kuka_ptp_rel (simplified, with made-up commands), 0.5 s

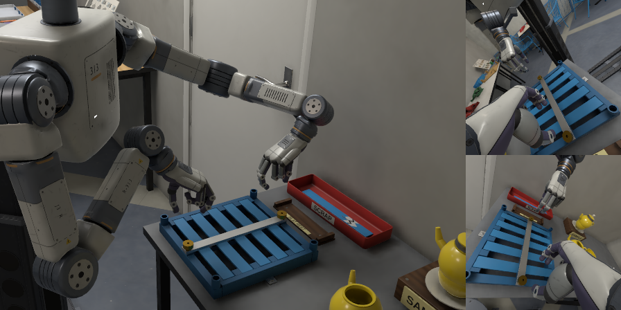R joints 10 8 -65 130 -14 -100 42, 310 54 930, 0 0 -100, 94 34 0, 50, tips 15 14 124, 24 79 125, 6 79 125, -10 40 66, -21 39 59. L joints 55 38 -58 73 97 -103 -109, 505 234 930, 0 -1 -100, 77 64 -1, 51, tips 15 -14 124, 24 -80 125, 7 -80 125, -10 -40 66, -22 -40 59. Torso joints 787. Base. Camera 569 -1024 1663, -13 88 -47, 98 17 5

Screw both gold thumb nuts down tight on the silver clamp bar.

END
